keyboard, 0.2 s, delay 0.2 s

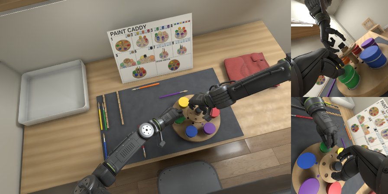R 167 757 255, 21 96 -18, -71 28 64, 41, tips 12 13 104, 20 66 105, 5 66 105, -8 34 54, -18 33 48. L 85 809 245, 47 82 33, -67 57 -47, 4, tips 13 -32 103, 20 -48 105, 5 -48 105, -8 -34 55, -18 -33 50. Base. Camera 894, -8 91 40, 100 9 0

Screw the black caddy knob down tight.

R> d1 q25 x1 L> z26
